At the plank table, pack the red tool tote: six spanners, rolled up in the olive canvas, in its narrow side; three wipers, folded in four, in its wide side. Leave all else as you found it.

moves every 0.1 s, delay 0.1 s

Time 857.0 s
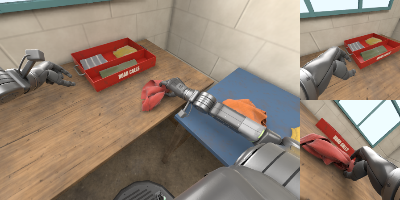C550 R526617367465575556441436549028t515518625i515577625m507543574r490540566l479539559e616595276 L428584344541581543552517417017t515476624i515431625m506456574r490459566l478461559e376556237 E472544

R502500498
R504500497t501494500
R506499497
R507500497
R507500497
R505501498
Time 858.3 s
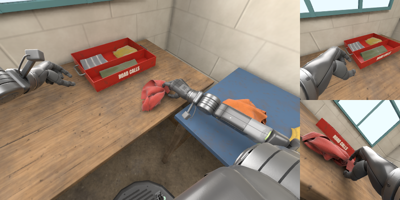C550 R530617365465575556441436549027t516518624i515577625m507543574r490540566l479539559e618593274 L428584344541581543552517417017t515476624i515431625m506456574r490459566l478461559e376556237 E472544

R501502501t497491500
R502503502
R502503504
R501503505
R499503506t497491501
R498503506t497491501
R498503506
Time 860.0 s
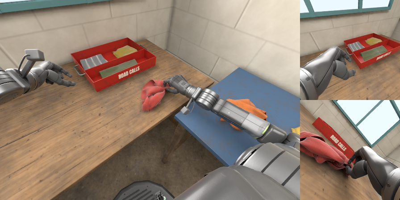C550 R529614370464575556441435549003t516534622i517560623m507543571r490540564l479539557e618591278 L428584344541581543552517417017t515476624i515431625m506456574r490459566l478461559e376556237 E472544

Rl500500501
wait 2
Rt500502500i500499500
R500499499t500505499i500497499
R500500499t501512498i501490498m500500499r500500499l501500498
R500500499500500499500t500505500i500496500m499500501r500500501l501500500
R500501498i499498501r500500501
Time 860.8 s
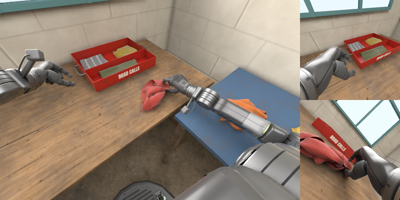C550 R529614370464575556441435549014t515527624i516568625m507543573r490540566l479539559e618591278 L428584344541581543552517417017t515476624i515431625m506456574r490459566l478461559e376556237 E472544

Rt500501501i499499501m500500501r500500501l500500501
R501500498i500496500
Rt500504499i500495499r500500499
R501500498t501511497i502489497m500500498r500500498l500500498
R501500498t499504500i500496500m500501500r499500500l501500500
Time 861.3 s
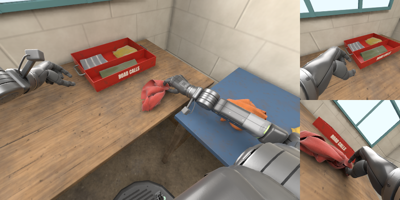C550 R530615369465575556441436549007t515531624i515563625m507543574r490540566l479539560e618591278 L428584344541581543552517417017t515476624i515431625m506456574r490459566l478461559e376556237 E472544

R501501498t500501501i500499501m500500501r500500501l500500501
R501500498t499499502i499501502l500500501
R501500497t500502501i500497501
R501500497t500503499i500497499
Rt501511497i502489497m500500498r500500498l500500498
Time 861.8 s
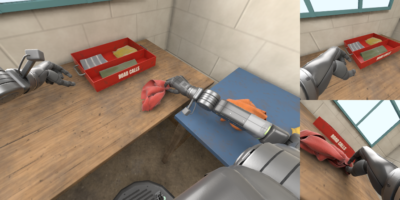C550 R530615369465575556441436549000t515536625i516559626m507543575r490540566l479539560e618591277 L428584344541581543552517417017t515476624i515431625m506456574r490459566l478461559e376556237 E472544

Rt500501500i500499500m499500500r499500500l501500500
Rt500500501i500500501
Rt500506498i501494498m500501500r500501500
R500499499t501515494i502485494m501500497r500500497l500500498
Rt502522491i504479491
Ri504479491m500500497r500500497l501500497
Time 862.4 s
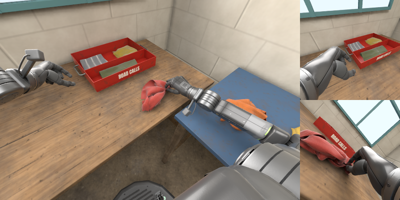C550 R531616368465575556441436549000t515540624i516554625m506544573r490540565l479539559e619591276 L428584344541581543552517417017t515476624i515431625m506456574r490459566l478461559e376556237 E472544

Rm500500497r500500497l501501497
Rm500500497
Rm500500497r500500497l500500498
Rm500500497r500501497l500500498
Rm500500497l500500498
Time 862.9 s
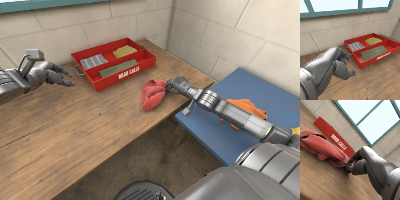C550 R531616368465575556441436549000t515540624i516554625m507544568r490540561l479540555e619591276 L428584344541581543552517417017t515476624i515431625m506456574r490459566l478461559e376556237 E472544

Rm500500497r500501497l500501498
Rm500500497l500501498
Rm500501498r500501498
Rm500501498l500501499
R499497499r500501499
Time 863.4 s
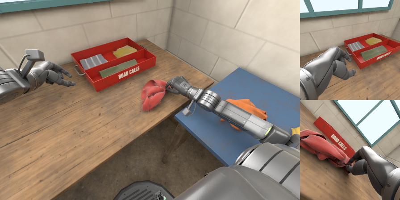C550 R531616368465575556441436549000t515540624i516554625m507544564r490541557l478541552e619591276 L428584344541581543552517417017t515476624i515431625m506456574r490459566l478461559e376556237 E472544

R499495499r499502499
R497491500498500498500
R495487501497500497500
R494483502496501497500
R493481503495501496500
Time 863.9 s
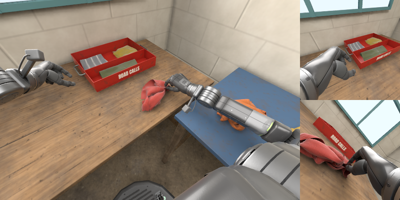C550 R530612369467578554439439551000t515540624i516554625m507545563r490543556l478542551e619588279 L428584344541581543552517417017t515476624i515431625m506456574r490459566l478461559e376556237 E472544

R492478503494500496500
R491477503494500496500
R490477502494500496500
R488476501493500496500
R487475501492500497500
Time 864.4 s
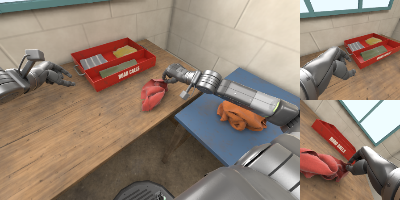C550 R525602370473585545436449557000t515540624i516554625m507545563r490543556l478542551e619575290 L428584344541581543552517417017t515476624i515431625m506456574r490459566l478461559e376556237 E472544

R486473501491501498500
R485473500491501498500
R483472499491500498500
R483472499491499498500
R482472499491500498500
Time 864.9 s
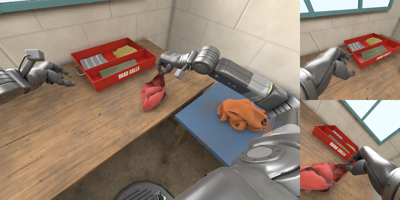C550 R518589370477593530434462565000t515540624i516554625m507545563r490543556l478542551e613573302 L428584344541581543552517417017t515476624i515431625m506456574r490459566l478461559e376556237 E472544

R482473498492500498500
R481473497492500499500
R481474497492501500500
R481476496492501500500
R481476495492501500500
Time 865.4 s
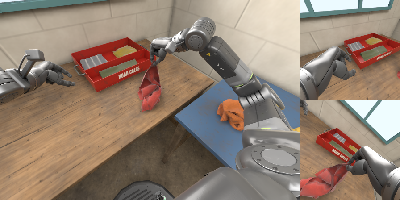C550 R509576369479597515434474571000t515540624i516554625m507545563r490543556l478542551e598577315 L428584343541581543552517417017t515476624i515431625m506456574r490459566l478461559e376556237 E472544

R481476495491501501500
R482477496492501501500
R484480496493501500500
R487484496495501500500
R491489497497501500500
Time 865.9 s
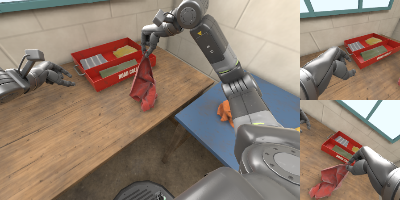C550 R500566367478598502435484575000t515540624i516554625m507545563r490543556l478542551e584573325 L428584343541581543552517417017t515476624i515431625m506456574r490459566l478461559e376556237 E472544

R495493498498501501500
hold
R500498499500500500500
hold
hold
hold
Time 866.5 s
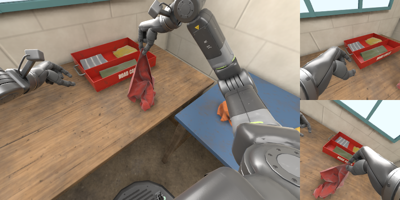C550 R498564367478598499436486576000t515540624i516554625m507545563r490543556l478542551e580571328 L428584343541581543552517417017t515476624i515431625m506456574r490459566l478461559e376556237 E472544

R499496499500500501500 L501500498
R498493498 L503502496501500499500
R496487497501500502500 L505506494501500498500
R493483496502501503500 L506508492502501497500
R491478496502501505500 L508511490502501496500
R490476496502501505500 L509512489503501496500
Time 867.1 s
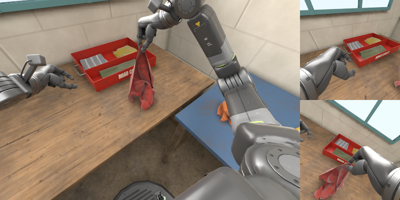C550 R496559366475597501437483576000t515540624i516554625m507545563r490543556l478542551e578570328 L430586342543579543552517417017t515476624i515431625m506456574r490459566l478461559e376558235 E472544

R491475496502501505500e488495505 L510513489503501496500
R490476495502501505500 L511513490503501496500
R489476495503500505500 L513512491503500496500
R489477495503500505500 L514511492503500496500
R489478494503500505500 L515509493503501496500
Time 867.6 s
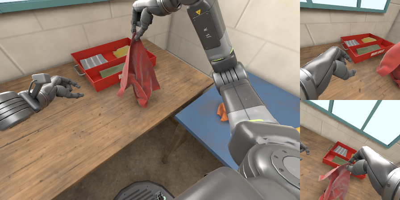C550 R490547365467594505440475576000t515540624i516554625m507545563r490543556l478542551e573566331 L436593337549573547553518417017t515476624i515431625m506456574r490459566l478461559e375566232 E472544

R489479494503501504500 L516507494503501495500
R488478494503501504500 L518506494503501495500
R488479494503500504500 L518506494503501496500e504512502
R489481494503500504500 L517505495502501496500
R491484495502500503500 L514505496502501496500
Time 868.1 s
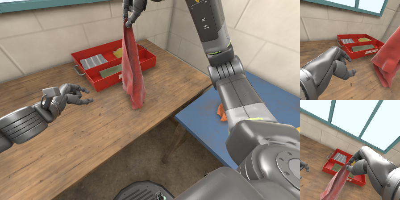C550 R484536363460591510442466575000t515540624i516554625m507545563r490543556l478542551e567562333 L444597334556567550553518417017t515476624i515431625m506456574r490459566l478461559e377574232 E472544

R493488496501500502500 L510503497
R495492497501500502500 L506502498501501499500
R498496498 L503500498501500499500
hold
L501499499500500500500
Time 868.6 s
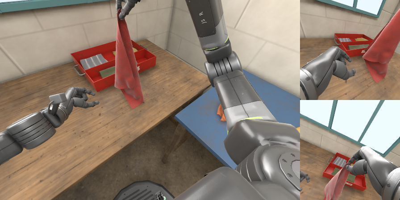C550 R481531361456589512444462574000t515540624i516554625m507545563r490543556l478542551e564559334 L449599333559563550553517417017t515476624i515431625m506456574r490459566l478461559e379578232 E472544

hold
hold
hold
hold
R501498499
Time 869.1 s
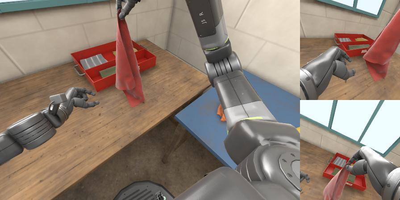C550 R481531361456589512444462574000t515540624i516554625m507545563r490543556l478542551e564560334 L449599333559563550553517417017t515476624i515431625m506456574r490459566l478461559e379578232 E472544

hold
hold
hold
hold
hold
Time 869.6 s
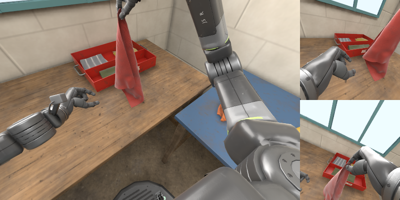C550 R481531362456589512444462574000t515540624i516554625m507545563r490543556l478542551e564559334 L449599333559563550553517417017t515476624i515431625m506456574r490459566l478461559e379578232 E472544

hold
hold
hold
hold
hold
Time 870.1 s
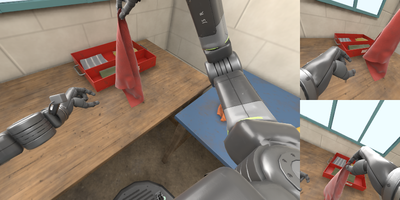C550 R481531362456589512444462574000t515540624i516554625m507545563r490543556l478542551e564559334 L449599333559563550553517417017t515476624i515431625m506456574r490459566l478461559e379578232 E472544

hold
hold
hold
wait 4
R500499498500501500500 L500499498500499500500
R499499498499503501500 L500499497500498500500i500499500
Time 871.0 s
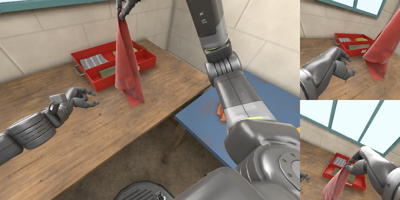C550 R481531362456589512444462574000t515540624i516554625m507545563r490543556l478542551e564559334 L449599333559563550553517417017t515476624i515431625m506456574r490459566l478461559e379578232 E472544

R498499498497506503500 L500498494500497500500
R498499498495508504500 L500498493500496501500t500501500
R497499498494509504500 L500498491500494501500
R496499498494511505500e491502501 L501498490500493500500
R496499498494512506500e490503501 L501498490500493500500
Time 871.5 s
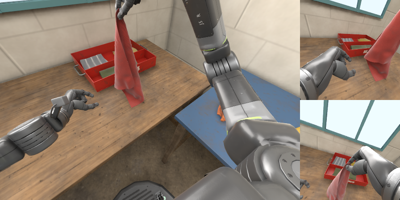C550 R479531361452587511456465583000t515540624i516554625m507545563r490543556l478542551e563559334 L449599330554564555559517421018t515476624i515430625m506456574r490459566l478461559e379580231 E472544

R496500498494512506500 L500498490499493501500t500501500i500499500
R497499498494512506500 L501498490499493501500
R496499497493512506500 L501498490500493501500
R496499497493512505500 L501498490500493500500
R496499498494511505500 L500498490500493500500t500501500
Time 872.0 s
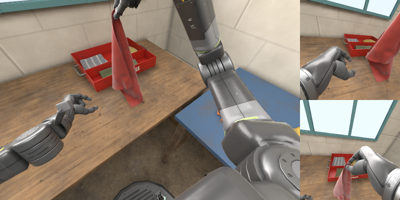C550 R477531361445583512479472594000t515540624i516554625m507545563r490543556l478542551e558560335 L449599326546565561568518429019t515477624i515429625m506456574r490459566l478461559e381583232 E472544

R496499498494511506500e495496501 L500498490499493500500e503502506
R496499497494512506500e499491501 L501499490499493501500e504502507
R497499497494512505500e502487501 L502499491499493501500e506503508
R497499497495512505500e502486500 L503498492500493501500i499499500
R496500497496513505500e500485500 L503499494500493500500
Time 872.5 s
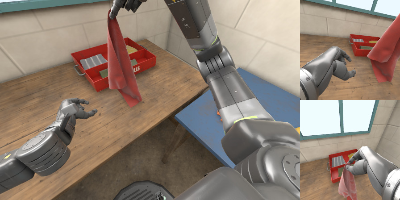C550 R475531360440579516502482598000t515540624i516554625m507545563r490543556l478542551e557557335 L449598321538566565577517438020t515478624i515429625m506456574r490459566l478461559e383585235 E472544

R495500496497514505500e498486501 L504499495499494500500i500499500
R495500496498514504500e497485501 L505500496499494500500
R495499496499514504500e495483500 L505499497499494501500
R496499496499514504500e494482499 L505499497499494501500
R496499496498514504500e493483499 L505499497500494501500
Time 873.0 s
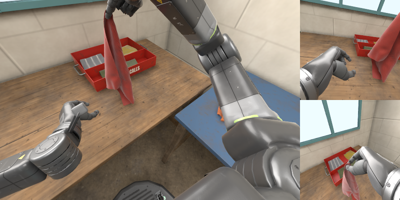C550 R472532359439574528528487595000t515540624i516554625m507545563r490543556l478542551e556548335 L451598319530567568583517447020t515478624i515428625m506456574r490459566l478461559e387588241 E472544

R496500496498514504500e492483499 L506500497500494500500
R495500496498514504500e490481498 L506500497499494500500
R495500496499514503500e489483498 L505500497499494500500
R495499496499514503500e487482497 L505499497499494501500
R495500496498514504500e488480496 L505500497499494501500
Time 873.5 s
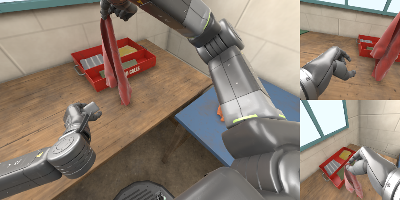C550 R470532359443571541552492585000t515540624i516554625m507545563r490543556l478542551e551539334 L453599318522568570588517456020t515478624i515428625m506456574r490459566l478461559e393590247 E472544

R495499496498514504500e491471493 L506499498500494500500
R495500496498514504500 L506500498500494500500
R495499496499513504500e492468489 L508499497500496500500e516511509
R495501496499512503500e492470489 L516497500501499500500e534544498
R496499497499511503500e491474489 L513495501501499500500e558573478
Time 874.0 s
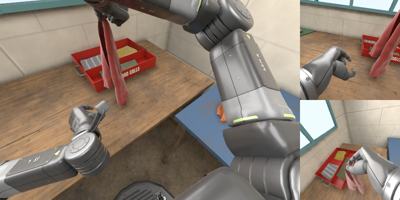C550 R467533358450568553572499570000t514540624i516554626m507545563r490543556l478542551e545526331 L456599318515568572592517464020t515478624i515428625m506456574r490459566l478461559e400593252 E472544

R497498497499510503500e490480491 L498501497499493501500e566573465
R497499497499510503500e489482491 L492504494498491501500e547544475
R500501499500497499500e503506503 L497498500500500501500
R501498499
L497498499
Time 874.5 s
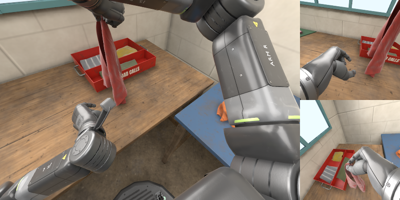C550 R466533358452568556577502564000t514540624i516554626m507545563r490543556l478542551e542518328 L458597319514568572592518465021t515478624i515428625m506456574r490459566l478461559e413609248 E472544

hold
hold
hold
hold
hold
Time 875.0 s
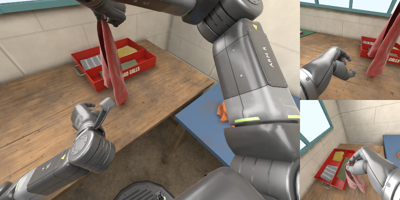C550 R466533358452568556576501564000t514540624i516554626m507545563r490543556l478542551e543519329 L458597319514568572592519465021t515478624i515428625m506456574r490459566l478461559e412609248 E472544

hold
hold
hold
hold
hold
hold
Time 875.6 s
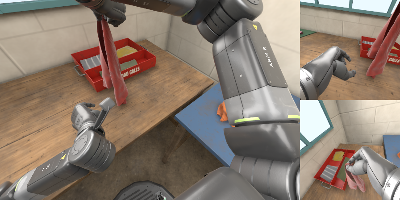C550 R466533358452568556576501564000t514540624i516554626m507545563r490543556l478542551e543519329 L458597319514568572592519465021t515478624i515428625m506456574r490459566l478461559e412609248 E472544

hold
hold
hold
hold
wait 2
L498496499500502500500
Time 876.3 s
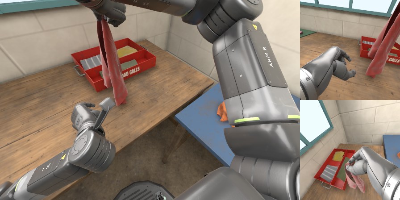C550 R466533358452568556576501564000t514540624i516554626m507545563r490543556l478542551e543519329 L458597319514568572592519465021t515478624i515428625m506456574r490459566l478461559e412609248 E472544

L494491499500505500500
L490487499500508500500
L487483499500510499500
L487482499500512499500
L487482499500512500500
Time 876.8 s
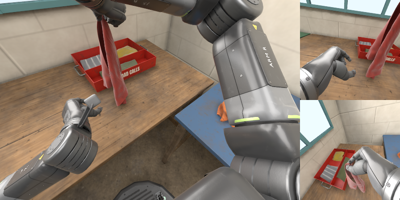C550 R466533358452568556576501564000t514540624i516554626m507545563r490543556l478542551e543520329 L454591319523568570587518454021t515478624i515428625m506456574r490459566l478461559e406607245 E472544

L489485498500509500500
L493489498500507500500
L497493499
hold
hold
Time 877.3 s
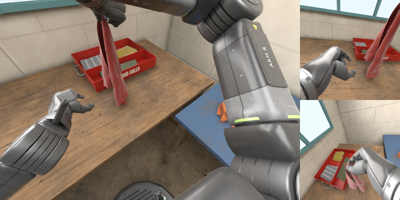C550 R467533358452568556576501564000t514540624i516554626m507545563r490543556l478542551e544520329 L450586318532568566580518443021t515478624i515428625m506456574r490459566l478461559e398603241 E472544

hold
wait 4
R501495498 L501496499e507505499
R501488497e501487496 L502489499e523513496
R501478497e502477492 L502480498e537515491
R502472497501500500500e503471491 L501473498e544510490
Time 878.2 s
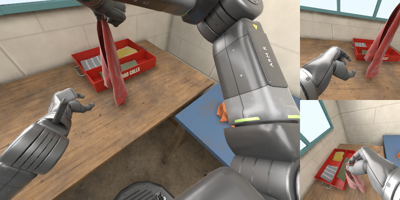C550 R466533358452568556576501564000t514540624i516554626m507545563r490543556l478542551e544519328 L450585319532568566580518443021t515478624i515428625m506456574r490459566l478461559e402606241 E472544

R501471498e502470491 L500471499e545503492
R500474500e501473492 L500474500e543499493
R499478501e501475494 L500478500e542497492
R499484501499500500500e501478495 L500484500e541496488
R500491500e501485497 L500491500e541500487
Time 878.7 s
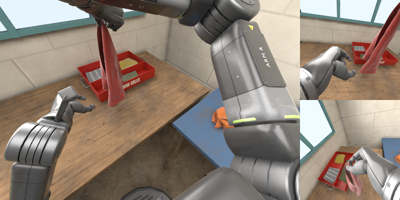C547 R463532363452567556576501565000t514540624i516554626m507545563r490543556l478542551e541517330 L447585325532568566580518443021t515478624i515428625m506456574r490459566l478461559e422621243 E472544

R500497500e501494499 Le530503492
L500500499
R500499499
hold
hold
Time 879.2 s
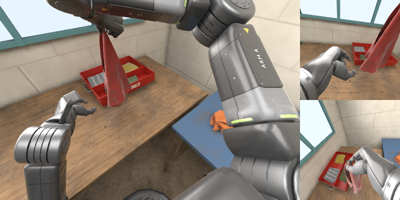C547 R462536366452568555576501565000t514540624i516554626m507545563r490543556l478542551e541518331 L446588326532568566580518443021t515478624i515428625m506456574r490459566l478461559e433626240 E472544

E503499
E520495
E546490
E566486
E567485
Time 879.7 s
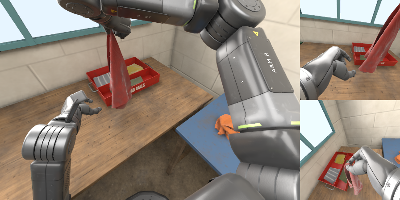C546 R472536368456568559581501559000t514540624i516554626m507545563r490543556l478542551e548519328 L453588330536568564576518438021t515478624i515428625m506456574r490459566l478461559e433626245 E476543

E547490
hold
hold
hold
hold
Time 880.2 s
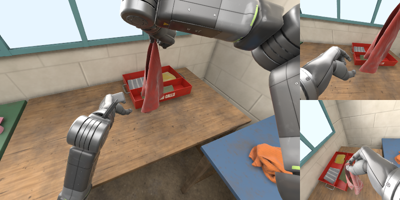C543 R506537370471568568592501538000t514540624i516554626m507545563r490543556l478542551e570520313 L478589337550568553559518421021t515478624i515428625m506456574r490459566l478461559e439627260 E490540

hold
hold
hold
hold
hold
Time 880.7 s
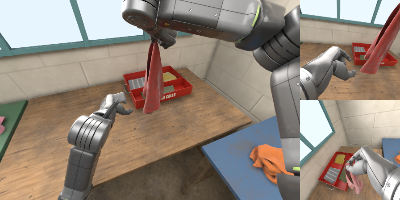C543 R506537370471568568593501538000t514540624i516554626m507545563r490543556l478542551e570520313 L478589338551568553559518421021t515478624i515428625m506456574r490459566l478461559e439627260 E490540

hold
hold
hold
hold
hold
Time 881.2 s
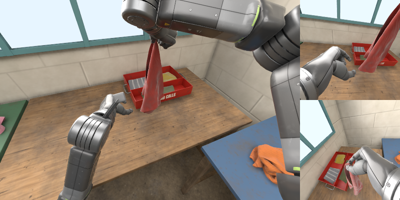C543 R506537370471568568593501538000t514540624i516554626m507545563r490543556l478542551e570520313 L478589338551568553559518421021t515478624i515428625m506456574r490459566l478461559e439627260 E490540

hold
hold
hold
hold
hold
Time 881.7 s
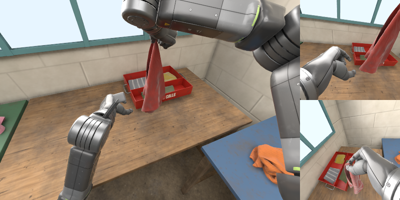C543 R506537370471568568593501538000t514540624i516554626m507545563r490543556l478542551e570520313 L478589338551568553559518421021t515478624i515428625m506456574r490459566l478461559e439627260 E490540

hold
hold
hold
hold
hold
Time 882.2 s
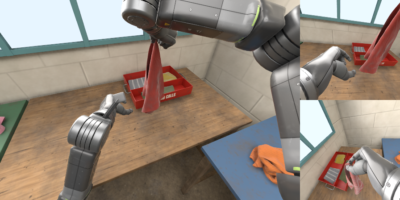C543 R506537370471568568593501538000t514540624i516554626m507545563r490543556l478542551e570520313 L478589338551568553559518421021t515478624i515428625m506456574r490459566l478461559e439627260 E490540

hold
hold
hold
hold
hold
